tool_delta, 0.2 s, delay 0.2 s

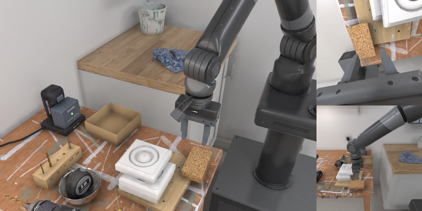R 102 528 600, 0 100 0, -91 0 41, 49. Camera 647, 0 57 82, 100 0 0

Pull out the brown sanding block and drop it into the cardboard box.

R511481496500500500531
